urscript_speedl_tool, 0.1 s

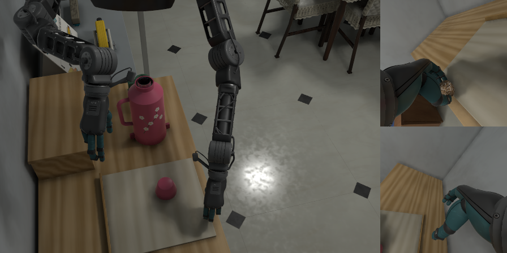R -230 833 667, 0 100 -1, -16 -1 -99, 83, tips 15 -2 124, 24 96 125, 6 95 125, -10 41 66. L 70 1219 679, 0 100 0, 14 0 99, 39, tips 15 -19 124, 24 -73 126, 6 -73 125, -10 -40 66. Base. Camera 1263, 0 75 66, 100 0 0

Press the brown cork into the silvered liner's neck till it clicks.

speedl(in_tool([0.000, 0.000, 0.000, 0.00, 0.00, 0.00]), a=5) # right
rq_move(35) # right
set_thumb([0.000, 0.000, 0.000]) # right
set_index([0.000, 0.000, 0.000]) # right
set_middle([0.000, 0.000, 0.000]) # right
set_ring([0.000, 0.000, 0.000]) # right
speedl(in_tool([-0.001, -0.001, -0.011, 0.00, 0.00, 0.00]), a=5) # left
rq_move(196) # left
set_thumb([0.000, 0.000, 0.000]) # left
set_index([-0.001, 0.015, 0.006]) # left
set_middle([0.000, 0.012, 0.000]) # left
set_ring([0.000, 0.000, 0.000]) # left
set_base([0.000, 0.000, 0.00])
